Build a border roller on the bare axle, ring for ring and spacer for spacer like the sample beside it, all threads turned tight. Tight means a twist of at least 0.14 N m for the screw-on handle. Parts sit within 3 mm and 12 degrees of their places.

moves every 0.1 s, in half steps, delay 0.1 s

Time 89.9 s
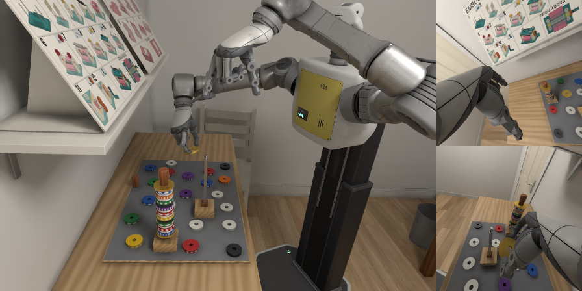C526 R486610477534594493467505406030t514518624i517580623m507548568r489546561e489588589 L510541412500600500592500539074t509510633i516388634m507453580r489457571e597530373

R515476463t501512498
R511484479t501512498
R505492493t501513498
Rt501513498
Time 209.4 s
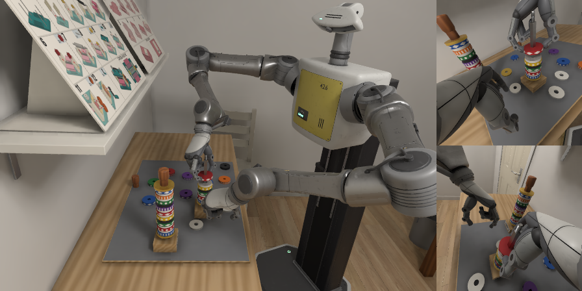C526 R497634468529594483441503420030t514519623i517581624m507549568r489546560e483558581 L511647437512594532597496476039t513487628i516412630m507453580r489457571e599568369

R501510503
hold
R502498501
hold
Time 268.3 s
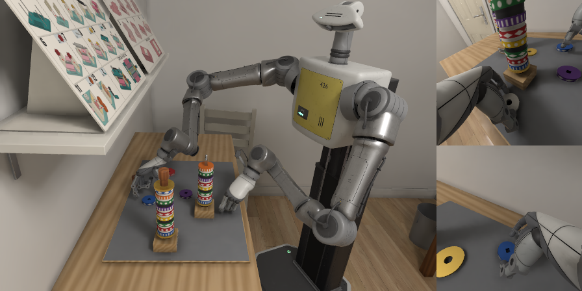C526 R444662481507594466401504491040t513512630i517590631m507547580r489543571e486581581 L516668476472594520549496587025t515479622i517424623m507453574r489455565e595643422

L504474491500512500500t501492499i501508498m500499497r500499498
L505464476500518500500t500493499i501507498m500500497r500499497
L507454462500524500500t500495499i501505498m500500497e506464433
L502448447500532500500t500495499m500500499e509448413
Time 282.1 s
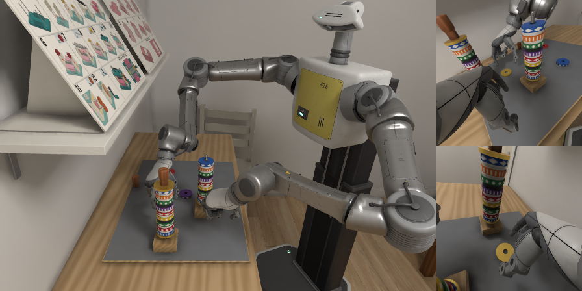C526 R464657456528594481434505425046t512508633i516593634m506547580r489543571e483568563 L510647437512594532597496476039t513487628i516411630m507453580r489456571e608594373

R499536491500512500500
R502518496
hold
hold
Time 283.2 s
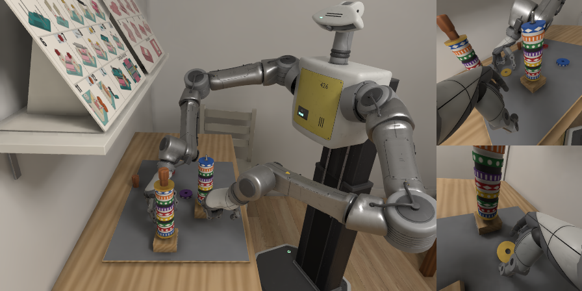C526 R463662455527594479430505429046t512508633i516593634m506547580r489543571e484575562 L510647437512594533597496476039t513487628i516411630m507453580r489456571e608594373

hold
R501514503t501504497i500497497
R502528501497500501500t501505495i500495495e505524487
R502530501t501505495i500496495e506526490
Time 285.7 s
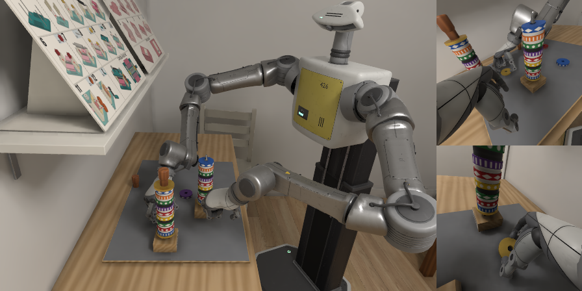C526 R463667454527594478430504429030t514518625i517581624m507548572r489545564e485579562 L510647437512594533597496476039t513487628i516411630m507453580r489456571e608594373

R499448508500498500500t501511497i502489497m500500498
R499432513500496500500t501512497m500500498r500501498
R500414522500494500500t501512498m500501498e489412511
R507404531502492501500t501512498
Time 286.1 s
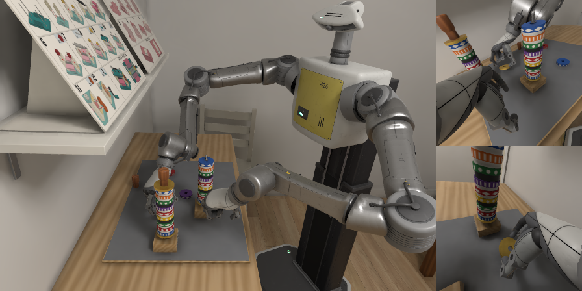C526 R463655456527594478431503428030t514518624i517581624m507548569r489547561e483567565 L510647437512594533597496476039t513487628i516411630m507453580r489456571e608594373

R515400537502492501500t501512498r500500499
R523404540501492498500t501512498
R532406539501492498500t501512498e508402529
R541406538501492498500
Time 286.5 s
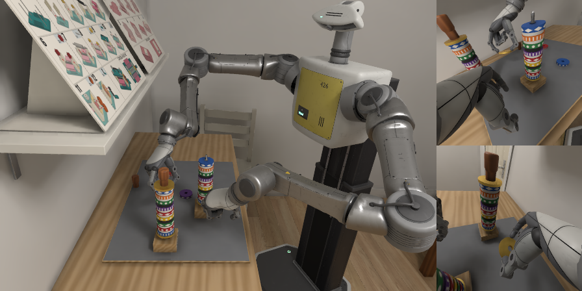C526 R466635463528594480435503424030t514518624i517581624m507549568r489547560e483548573 L511647437512594533597496475039t513487628i516411630m507453580r489456571e608594373

R550410537501492498500
R557414534501492498500
R563422530500492500500
R567432527500492500500
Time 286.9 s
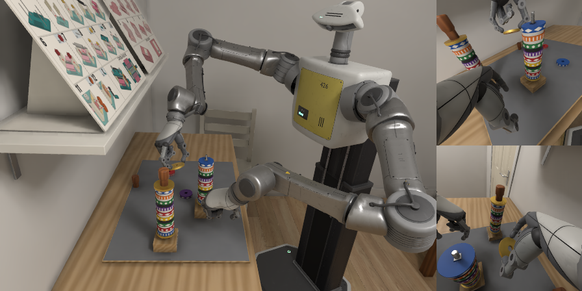C526 R476617470529594481439503421030t514518624i517581624m507549568r489547560e487533583 L510647437512594533597496476039t513487628i516411630m507453580r489456571e608594373

R563448521503492499500
R554462516503494499500e513462505
R539476510501496498500
R526486504
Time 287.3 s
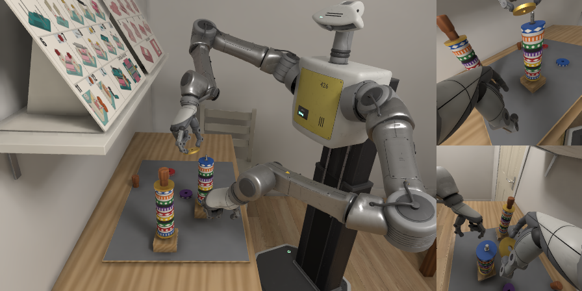C526 R487607474529594483442503419030t514519624i517581624m507549568r489547560e489527587 L511647437512594533597496476039t513487628i516411630m507453580r489456571e607594373

R514494503
hold
hold
hold
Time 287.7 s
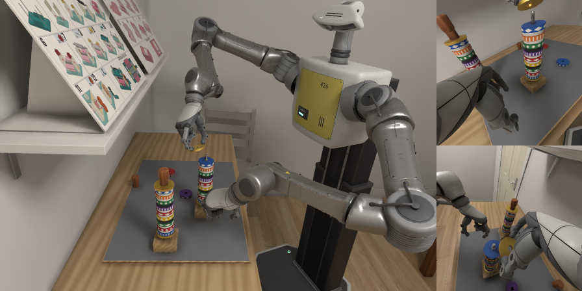C526 R489606474530594483443504418030t514519624i517581624m507549568r489547560e490526587 L510647437512594532597496476039t513487628i516411630m507453580r489456571e607594373

hold
hold
R504500502
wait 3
R519498490506498511500
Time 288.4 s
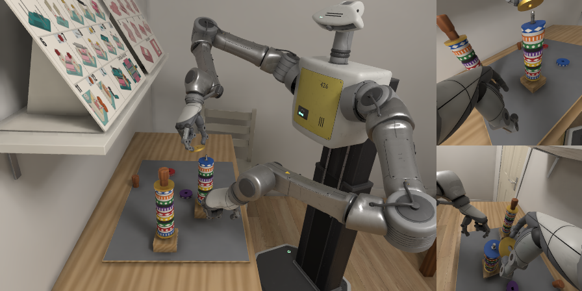C526 R490607474530594483443504418030t514519624i517581624m507549568r489547560e490526587 L510647437512594532597496476039t513487628i516411630m507453580r489456571e607594373

R536498480512500522500
R545498473515500526500
R544498472515500526500
R532498479511500520500
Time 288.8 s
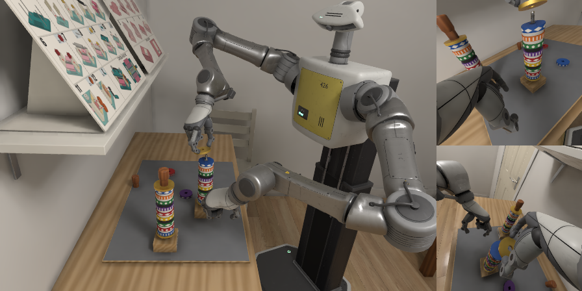C526 R496607469514599493442502418030t514519624i517581624m507549568r489547560e488525577 L510647437512594532597496476039t513487628i516411630m507453580r489456571e607594373

R520500489507500514500
R509506499
R503514503
R501520503e495514491
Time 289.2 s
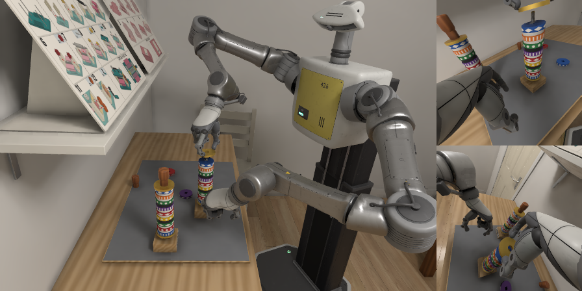C526 R499609468508600496442502419030t514519624i517581624m507549568r489547560e488526572 L511647437512594532597496476039t513487628i516411630m507453580r489456571e607594373

R501520503
R504518502
R503518503
hold
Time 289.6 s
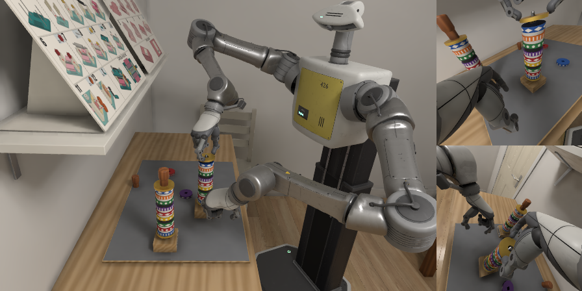C526 R499613467508600496442502418030t514519624i517581624m507549568r489547560e487529571 L510647437512594533597496476039t513487628i516411630m507453580r489456571e607594373

hold
hold
hold
R501500503t502509499i500491498
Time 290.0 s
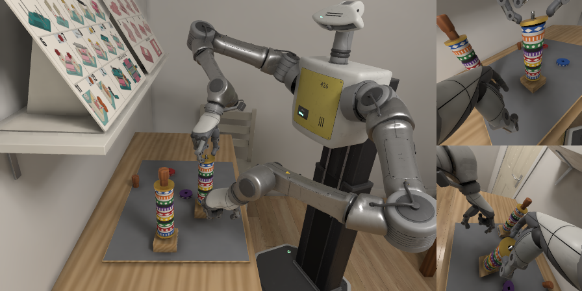C526 R499613468508600496442502418030t514519624i517581624m507549568r489547560e487529571 L510647437512594532597496476039t513487628i516411630m507453580r489456571e607594373

Rt501503499i500497499
R501498503t500499500i500501500
Rt500499501
Ri500502500
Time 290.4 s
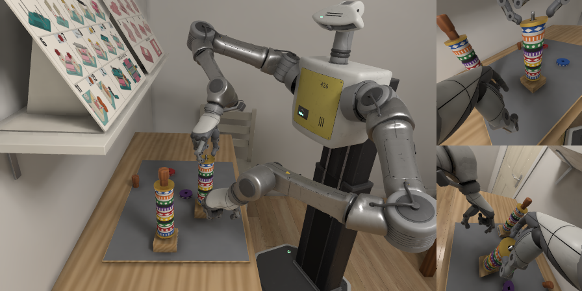C526 R498614468508600496442502418031t514518624i517582624m507549568r489547560e487529571 L510647437512594533597496476039t513487628i516411630m507453580r489456571e607594373

Rt499496504i500506505m500499505r500498505
Rt497489507i499509508m500500506
Rt498491508i500506509m500500506r500499506
Rt498493505i499506506m500500506r500499506
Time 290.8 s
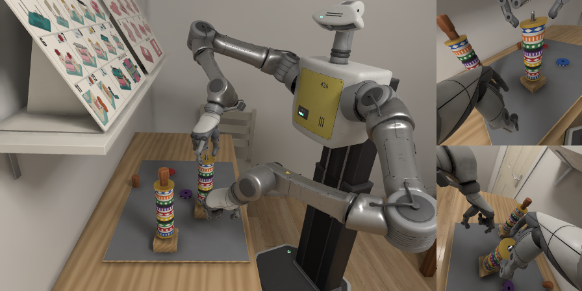C526 R498614468508600496442502418045t512509632i516591632m507549574r489545565e487529571 L510647437512594532597496476039t513487628i516411630m507453580r489456571e607594373

Rt500499501i500503503m500499505r500499505
Rt500498500m500499504r500499504
Rt500501499
Rm500499501
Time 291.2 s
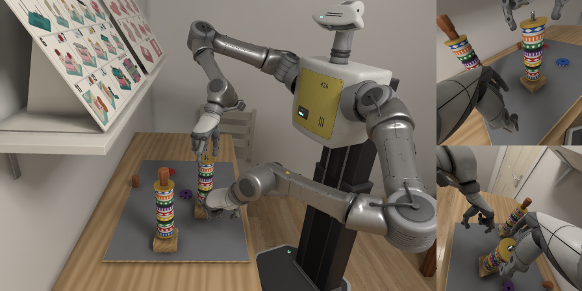C526 R498614468508600496442502418048t511507633i516594635m507547579r489544571e487529571 L510647437512594533597496476039t513487628i516411630m507453580r489456571e607594373

R504494502
R500490504m500500501
R489488511500502500500
R473488519499506497500
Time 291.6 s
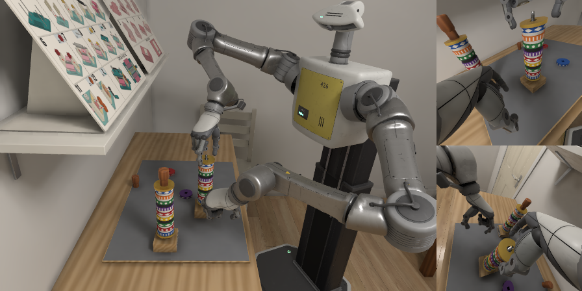C526 R498612468509600496442502419046t512508633i516594635m507547580r489544571e487528572 L511647437512594533597496476039t513487628i516411630m507453580r489456571e607594373

R455494527496512494500
R440504532493520491500
R429520531490526487500e497532540
R421532528488530487500e494542541
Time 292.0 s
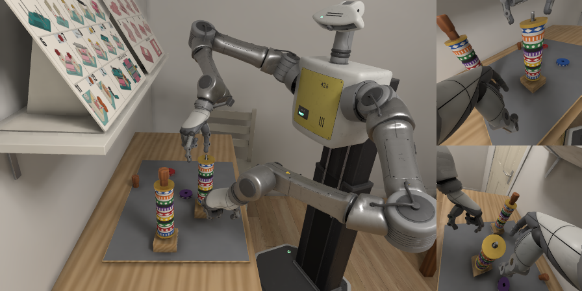C526 R486613473514599490432503427046t512508633i516594635m507547580r489544571e487531580 L511647437512594532597496476039t513487628i516411630m507453580r489456571e607594373

R418540527486532486500e493552532
R417542522486532488500
R427536520489528491500
R441528517490522494500
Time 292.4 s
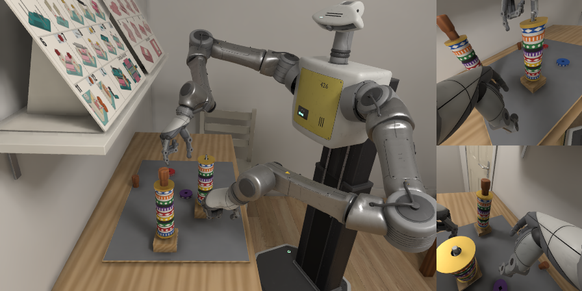C526 R469622477520595478418504443046t512508633i516594635m507547580r489544571e486541587 L510647437512594532597496476039t513487628i516411630m507453580r489456571e608594373

R463518511493514495500
R483510506494508498500
R495502502
hold
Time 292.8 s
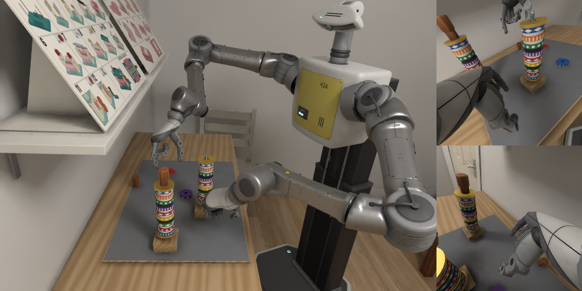C526 R464625478521594473414504449046t512508633i516594635m507547580r489544571e486545589 L510647437512594532597496476039t513487628i516411630m507453580r489456571e608594373

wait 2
Rt500499500i500501500
Rt499496501i502505501m499501512
Rt498489502i505512502m498515537
Rt497485501i506512501m499539550
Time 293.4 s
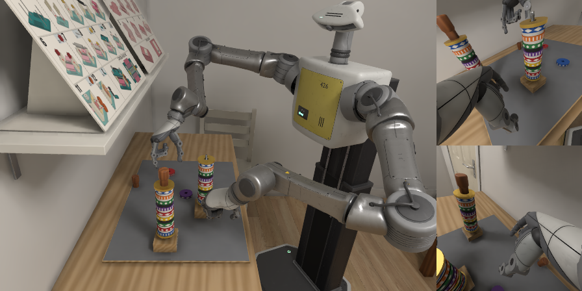C526 R464624478521594473414504449051t511505633i517598635m506547588r489544571e486546589 L510647437512594532597496476039t513487628i516411630m507453580r489456571e607594373

Rt498487499i507511499m501561539
Ri505507499m502545518
Rm501527502
Rm500511500
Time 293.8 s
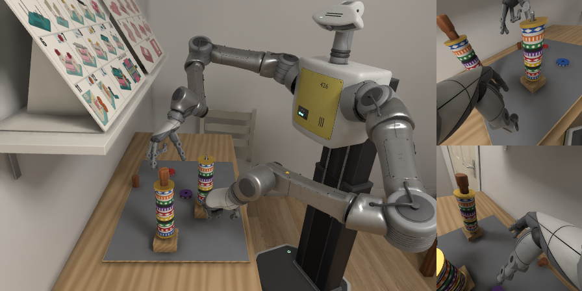C526 R464624478521594473414504449102t509491633i525612635m507604636r489544571e486546589 L510647437512594532597496476039t513487628i516411630m507453580r489456571e607594373

hold
R498502506500502500500t501506500i500498500m500493500
R488508513500504500500t501509501i500495500m500488500
R475516524502510501500t502511501i500492500m500489500
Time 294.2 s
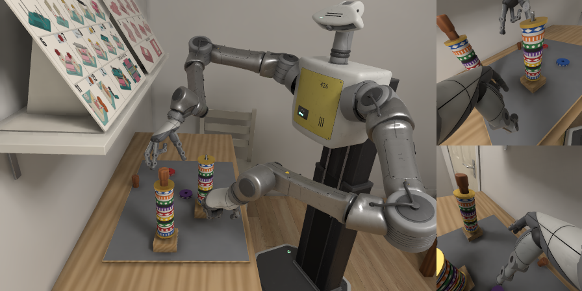C526 R463625479520594473414504450098t509494634i525608636m507607635r489544571e486546590 L510647437512594532597496476039t513487628i516411630m507453580r489456571e607594373

R460528535503514503500t502510500i500495498m500491500
R445538545505522504500t502511500i500497498m500491500e500524511
R433546553505528504500t502510500i500496499m500489500e500530506
R426552559506532507500t502510500i500493500m500489500e498534504
